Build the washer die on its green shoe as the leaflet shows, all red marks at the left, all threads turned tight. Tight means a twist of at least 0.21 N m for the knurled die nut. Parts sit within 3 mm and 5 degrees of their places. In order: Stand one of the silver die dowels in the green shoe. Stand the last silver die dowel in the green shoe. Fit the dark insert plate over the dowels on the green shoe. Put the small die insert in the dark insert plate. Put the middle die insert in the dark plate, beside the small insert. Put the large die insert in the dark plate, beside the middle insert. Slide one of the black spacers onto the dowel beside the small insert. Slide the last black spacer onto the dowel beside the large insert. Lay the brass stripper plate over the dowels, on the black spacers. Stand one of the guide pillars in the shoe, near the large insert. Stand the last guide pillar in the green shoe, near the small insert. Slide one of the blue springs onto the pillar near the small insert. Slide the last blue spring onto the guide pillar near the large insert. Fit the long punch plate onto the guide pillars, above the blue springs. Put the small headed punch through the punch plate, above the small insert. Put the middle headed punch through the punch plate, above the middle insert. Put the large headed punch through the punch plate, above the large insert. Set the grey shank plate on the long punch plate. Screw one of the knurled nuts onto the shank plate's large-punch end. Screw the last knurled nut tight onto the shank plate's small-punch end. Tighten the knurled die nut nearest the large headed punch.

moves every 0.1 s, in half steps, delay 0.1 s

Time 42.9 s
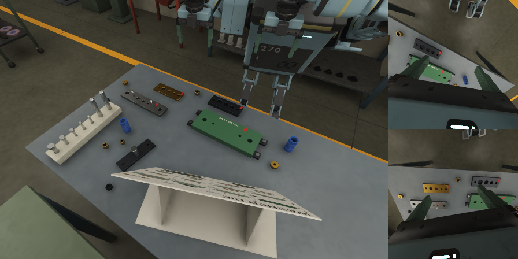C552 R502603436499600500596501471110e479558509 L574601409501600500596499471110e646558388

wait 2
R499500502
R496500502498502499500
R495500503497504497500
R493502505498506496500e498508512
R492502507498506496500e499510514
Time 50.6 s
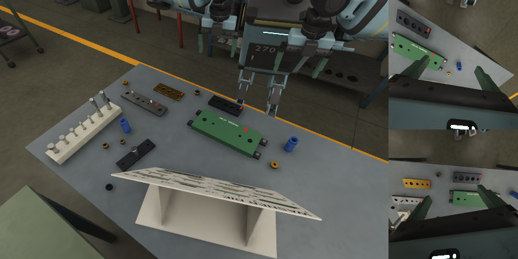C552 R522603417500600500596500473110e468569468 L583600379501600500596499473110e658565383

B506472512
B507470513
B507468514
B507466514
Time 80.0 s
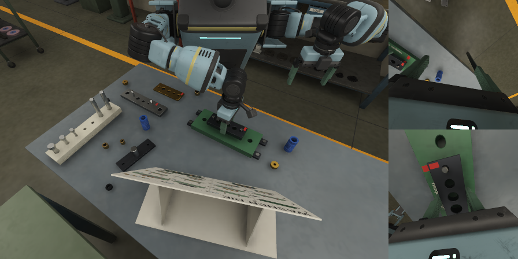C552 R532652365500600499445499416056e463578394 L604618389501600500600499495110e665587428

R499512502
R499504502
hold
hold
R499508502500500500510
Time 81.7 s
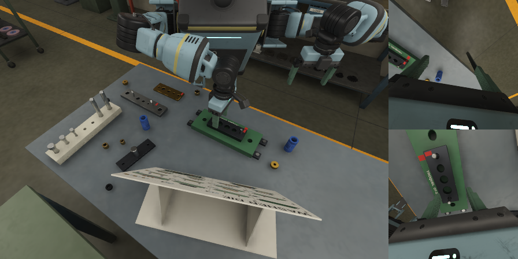C552 R522639364501600499445500416061e453571397 L604618389500600500600500495110e665587428

R395508487e417500526
R395512487502500501493
R396512488
R396514488500500500490
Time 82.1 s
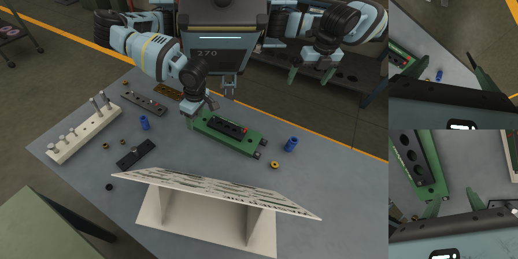C552 R498640362501600499445500416058e434572403 L604618389500600500600500495110e665587428

R393514486
R395512487502500501494
R395512487e443512539
R396514488499500502494e449512538
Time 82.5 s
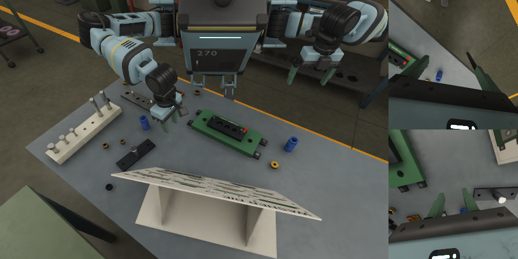C552 R475643360501600500445500416042e419576411 L604618389500600500600500495110e665587428

R396512488e450516539
R395512487e457514537
R396514485
R402514488
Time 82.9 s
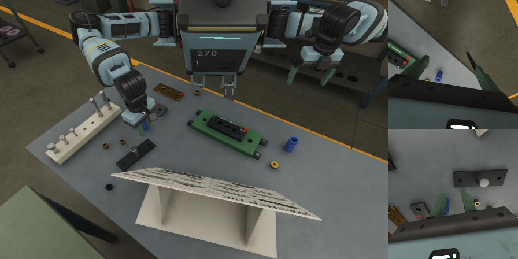C552 R452646358500600499445500416036e408579420 L604618389500600500600500495110e665587428

R412514491
R429514492500500500497
R447514493
R468514495
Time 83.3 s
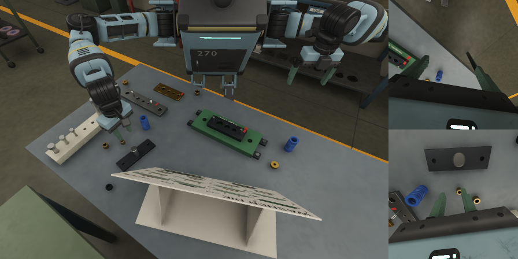C552 R432649356501600499445500416033e401584425 L604618389500600500600500495110e665587428

R487512497
R497508500
R500504500
hold
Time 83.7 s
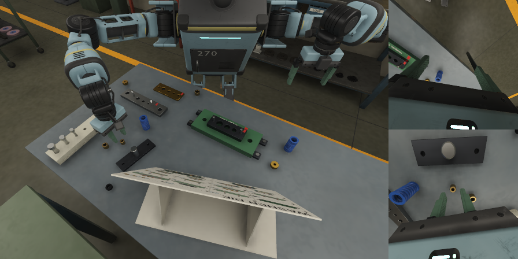C552 R428651355500600500445500416033e401585426 L604618389500600500600500495110e665587428

hold
hold
R502508501
R503516500
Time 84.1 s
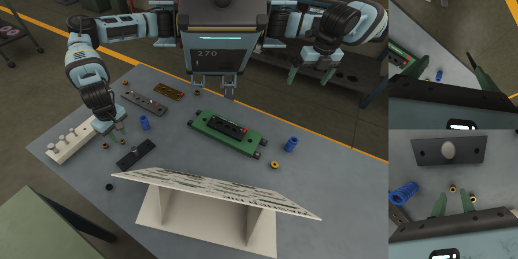C552 R428652355500600499445500416033e401585426 L604618389501600500600499495110e665587428

R501522498
R500526500
R500524500502502501500
R500518500
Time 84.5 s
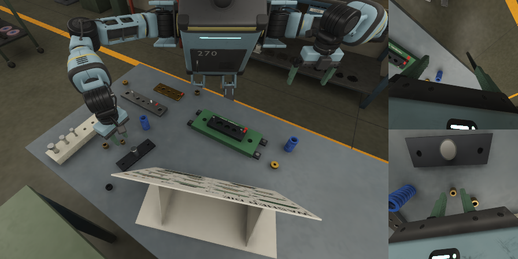C552 R428657355500600500445500416033e401587426 L604618389501600500600499495110e665587428

R500510500
R500506500
Re502492501
hold
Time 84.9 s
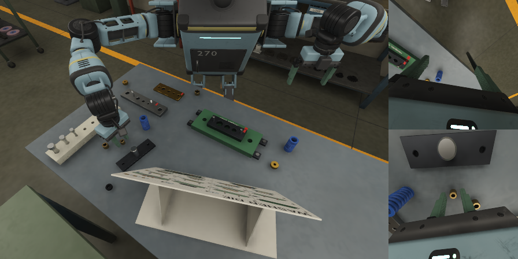C552 R428659355500600500445500417033e401588425 L604618389501600500600499495110e665587428

hold
R500500500500500500467
hold
hold
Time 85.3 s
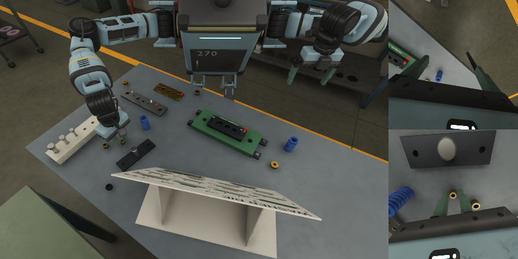C552 R428659355500600500445500417018e401587425 L604618389501600500600499495110e665587428

hold
R502500501
R502492501
R504482501
R530466501
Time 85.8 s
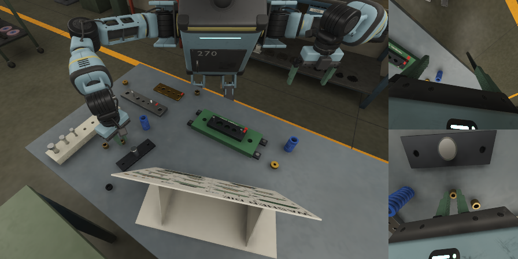C552 R428658355500600500445500417017e401587425 L604618389501600500600499495110e665587428

R559458504
R583464505
R595478507
R600486506e539478465
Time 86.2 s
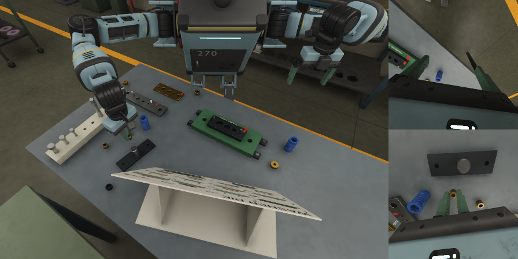C552 R440651356499600500445500417017e404583422 L604618389501600500600499495110e665587428

R602492508
R602492508
R603494509
R602492508
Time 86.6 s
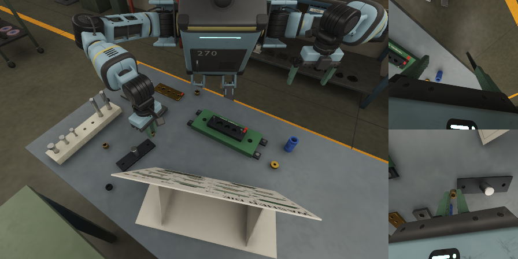C552 R463648357499600500445500417017e413580414 L604618389501600500600499495110e665587428

R602492508e561484462
R602494508e565484465
R602492508e570490464
R603492506e573492467
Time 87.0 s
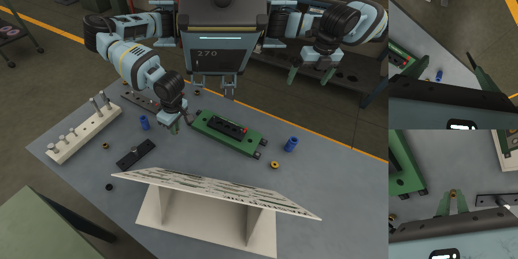C552 R485647358499600500445500417017e427577405 L604618389501600500600499495110e665587428

R600494506e578490470
R602494508
R602492508
R602494508
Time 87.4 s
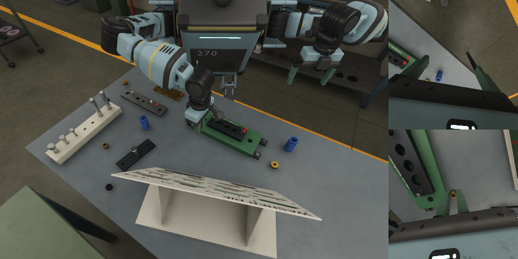C552 R508645359499600500445500417017e444575398 L604618389501600500600499495110e665587428

R597494507
R590496506
R577498506
R559504504
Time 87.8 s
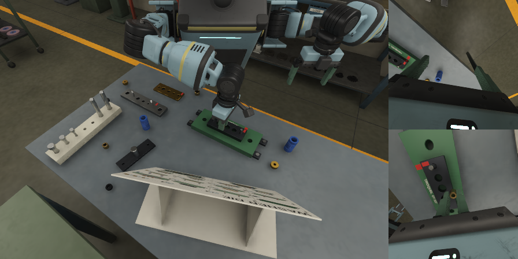C552 R530644360499600500445500417017e462576394 L604618389501600500600499495110e665587428

R540508501
R520508501
R507508501
R500506500
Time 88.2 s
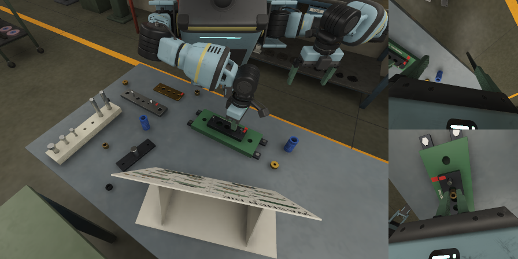C552 R539645361500600500445500417017e471578394 L604618389501600500600499495110e665587428

hold
hold
hold
R500504500
R500508500
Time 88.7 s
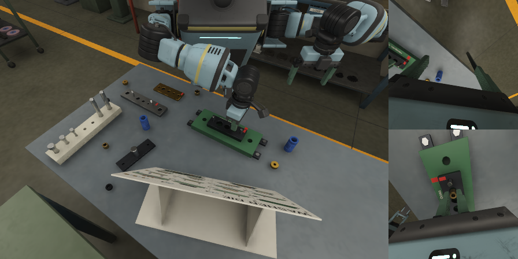C552 R539646361500600500445500417017e471578394 L604618389500600500600499495110e665587428

R499510502
R499510502
R500510500498500499500
R500510500
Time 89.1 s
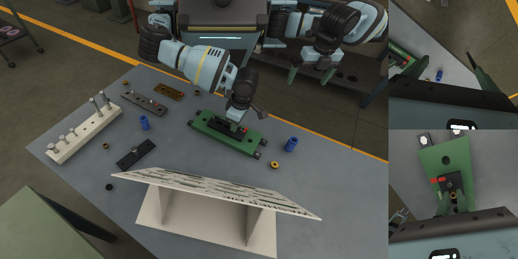C552 R539648361500600500445500417017e471579393 L604618389500600500600499495110e665587428

R500508500
R500508497
R500508497
R498508499499500502500
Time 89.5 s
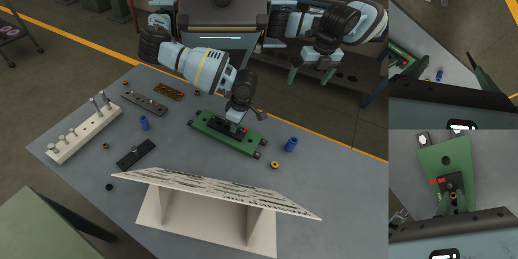C552 R539650361500600499445500417017e471580393 L604618389500600500600499495110e665587428

hold
hold
R498502499500500500510
R498502499500500500507
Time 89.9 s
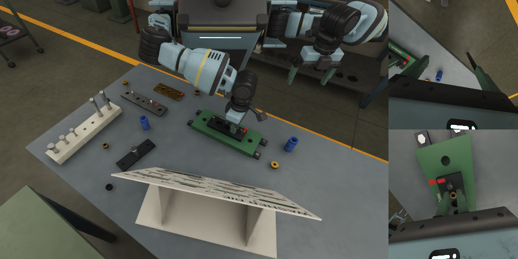C552 R539651361500600499445499417017e471580393 L604618389500600500600500495110e665587428

R502500501
R502494501
R497486500
R470476496e476478504
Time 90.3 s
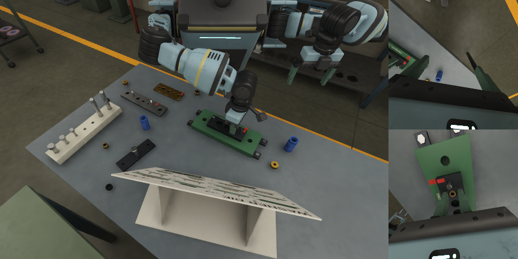C552 R539650361500600499445499417024e471580393 L604618389501600500600499495110e665587428

R441474493
R414482492500502500500
R399494491
R395500490500502500500
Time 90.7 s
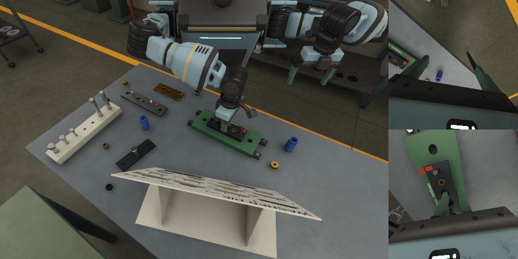C552 R527645360500600499444499417024e460576395 L604618389500600500600500495110e665587428

R395502490
R392502490502502501500e416498525
R392502490502502501503e421498528
R395502490e424502531
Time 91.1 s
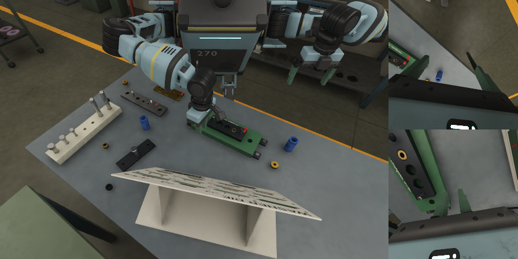C552 R504646358500600499443499418024e440576399 L604618389500600500600500495110e665587428

R395504490500502500503e427506533
R394504488e433506536
R395504490502502501503
R397502491
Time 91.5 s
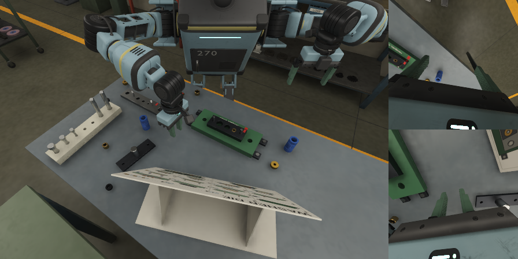C552 R480647356500600499442499418030e424577407 L604618389500600500600500495110e665587428

R394502488500502500503
R394502488500502500500
R394504488
R395504490500502500500e464510532
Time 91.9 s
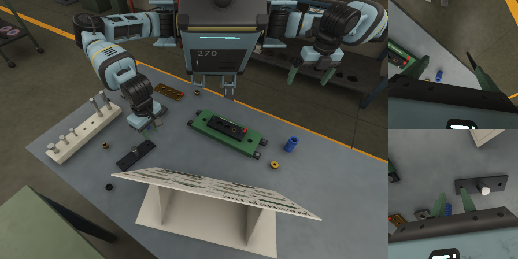C552 R456647354500600499441500419036e411580416 L604618389500600500600500495110e665587428

R395502490e467504535
R395502490499502502500
R398504489499502502503
R405506490
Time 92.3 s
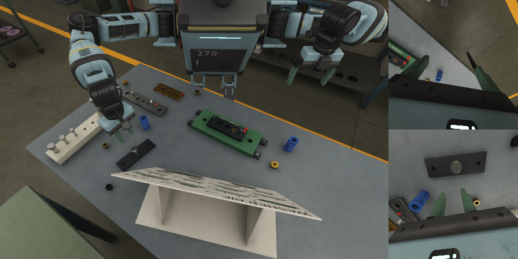C552 R436648353500600499440500420036e404582423 L604618389500600500600500495110e665587428

R417506492502502501500
R438508494
R455510495
R477510497
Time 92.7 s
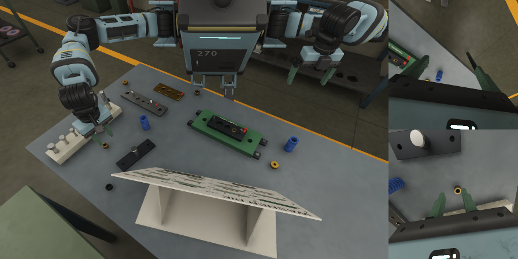C552 R415649351500600500439500421039e401585426 L604618389500600500600500495110e665587428

R494510498
hold
R500502500
hold
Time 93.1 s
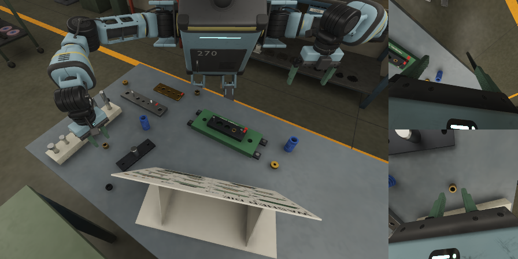C552 R412651351500600500439500421039e400587426 L604618389501600500600499495110e665587428

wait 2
R503508500
R503518500498500499500
R503524500
R500526500
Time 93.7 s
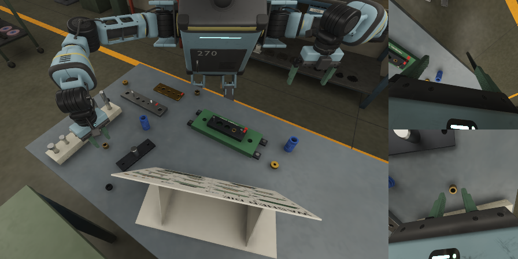C552 R412653351500600499439499421039e400587426 L604618389500600500600500495110e665587428

R500524500
R500518500
R500512500
hold
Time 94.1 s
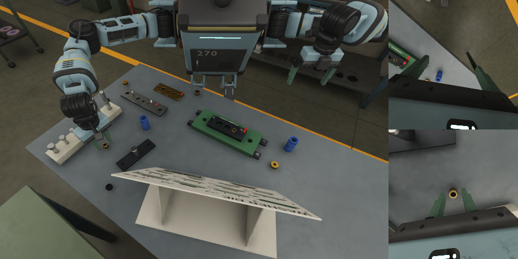C552 R412658351500600499439499421039e400589426 L604618389501600500600499495110e665587428

hold
R500500500500500500461
hold
hold
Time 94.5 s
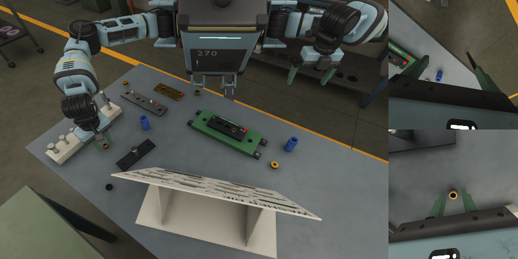C552 R412659351500600499439499421032e400590426 L604618389501600500600499495110e665587428

hold
hold
R503492500
R509482502e503484500
R537476505500502500500
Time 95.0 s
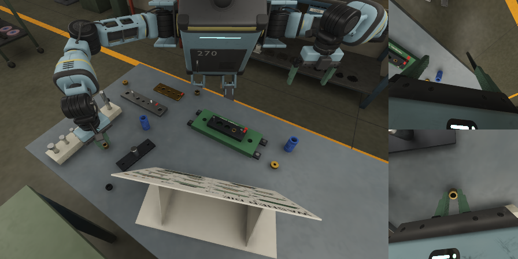C552 R412658351500600499439499421021e400589426 L604618389501600500600499495110e665587428

R569474510
R588476512
R595482513
R600486514500502500500
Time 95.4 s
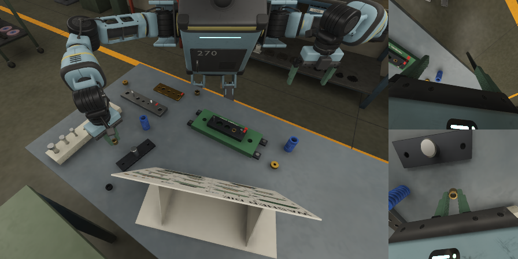C552 R425653352500600499438499421021e402585425 L604618389501600500600499495110e665587428

R600486514e526478477
R601486515
R601488515501502498500
R600488514
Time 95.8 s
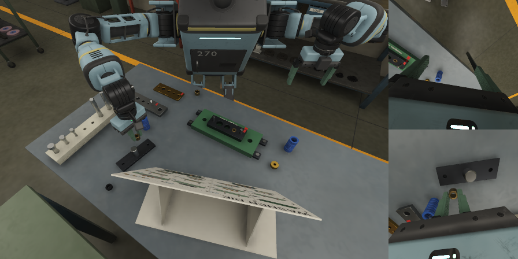C552 R448650355499600499438499422021e407581419 L604618389501600500600499495110e665587428

R600488514
R600488514e550482463
R600488514500502500500e553478466
R600488514e559480465
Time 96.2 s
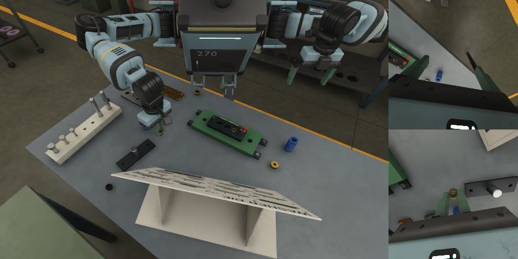C552 R467647357500600499437499422021e417578411 L604618389501600500600499495110e665587428

R600488514e563484466
R600488514e566484469
R600488514500502500500
R601486512
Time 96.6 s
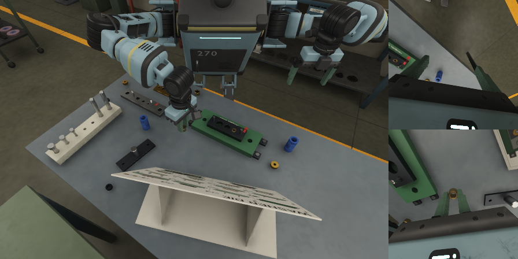C552 R492644360500600499436499423021e431574404 L604618389501600500600499495110e665587428

R600488514
R600490514500502497500
R597494514
R588498512
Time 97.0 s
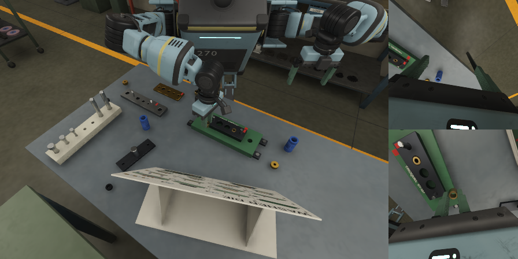C552 R515642363500600499435499424021e448573398 L604618389501600500600499495110e665587428

R575504509500500500500e569500491
R552514506
R530522504
R513518503
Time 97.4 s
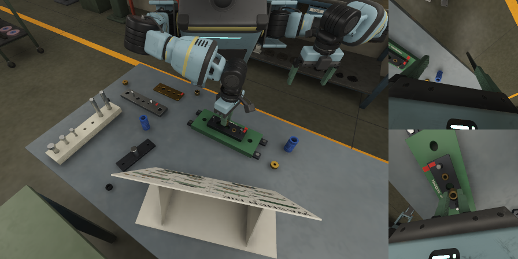C552 R531643365500600499435499424021e462573395 L604618389501600500600499495110e665587428

R503512500
hold
R500502500
R500500500
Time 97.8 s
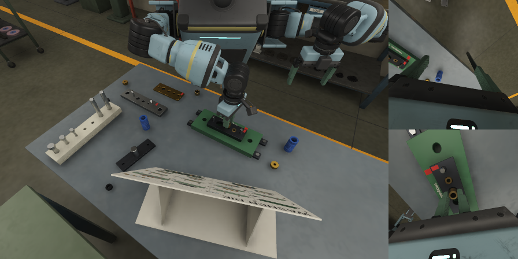C552 R533646365500600499435500424021e464575395 L604618389501600500600499495110e665587428

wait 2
R500504500
R499506502
R499506502
R498506499
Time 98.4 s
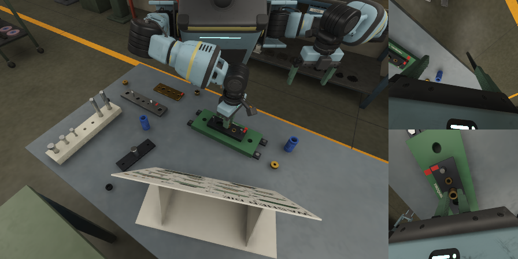C552 R533647365500600499435500424021e464575394 L604618389500600500600499495110e665587428

R500508500
R500508500
R500508500
R500510500
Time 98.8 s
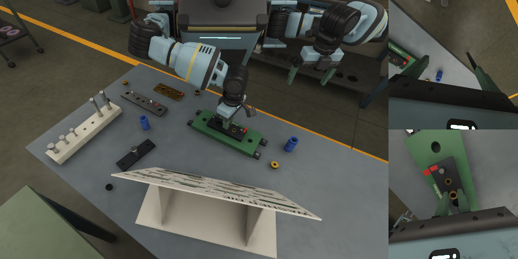C552 R533648365500600499435500424021e464576394 L604618389500600500600499495110e665587428

R500512500
R500512497
hold
R500502497499502502500
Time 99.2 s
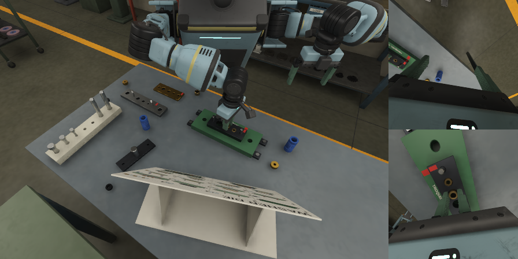C552 R533650365500600500435500424021e464577394 L604618389500600500600499495110e665587428

hold
hold
R500498497498500499510
R500498497498500499507
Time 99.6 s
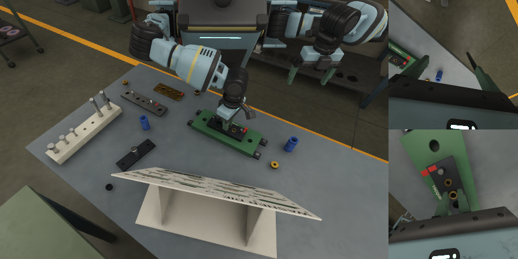C552 R533650365499600499434499425021e464577394 L604618389500600500600499495110e665587428

R500500500500500500500
hold
R502498501 L499500502
R500492500 L486498504500498500500
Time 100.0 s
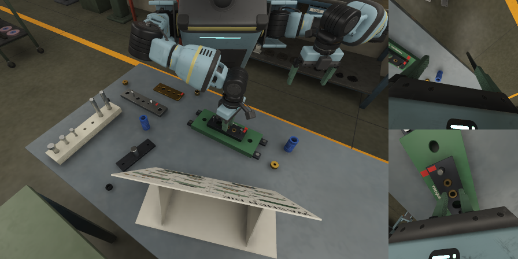C552 R533650365500600499434499425028e464577394 L604618389500600500600499495110e665587428

R496484499 L470496509500494500500
R475472493 L445506520500490500500e479480472
R450462485 L422518530500488500500
R426464476 L410526532500486500500
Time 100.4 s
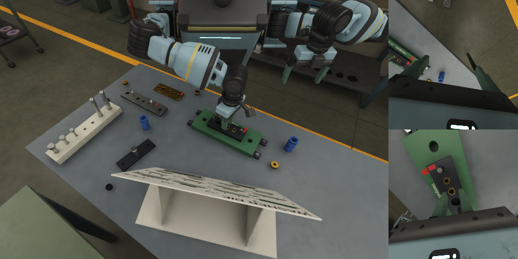C552 R531647364500600499434499425028e462575395 L597618391501600500600499499110e663584425

R410472471 L404532533502484501494
R403476470 L403534534502482501500e439484435
R401478469e431490521 L403534534499482502483e431478436
R403478470 L403532534499484502500e421480436
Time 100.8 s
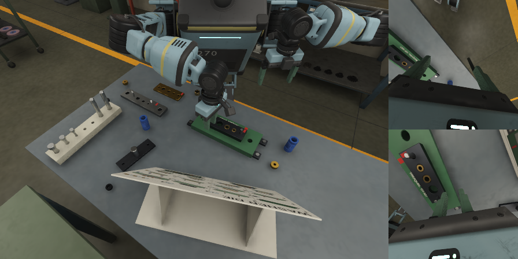C552 R512640359500600499434499425028e447573398 L577625399501600500599499511104e651581411

R403478470 L404532536502484501485e409484437
R403480468 L403534534502482501500e404488440
R403478468 L403534534500482503485e398490448
R403478470500502500500 L404534533500484503500
